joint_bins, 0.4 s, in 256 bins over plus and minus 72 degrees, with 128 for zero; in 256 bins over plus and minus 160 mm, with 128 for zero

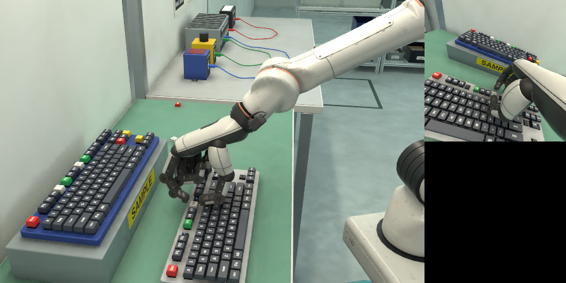R joints 8 -12 128 -7 26 18, 575 -31 30, 15 22 -96, 89 -45 4, 7, tips 24 45 155, 25 86 157, 9 63 93, -14 58 82, -31 59 74. Torso joints 322. Camera 680 687 564, -17 -86 -47, -98 20 0

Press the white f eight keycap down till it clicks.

122 132 116 104 155 132 14 128 129 128 128 128 128 128 127 135 128 127 132 129 126 132 128
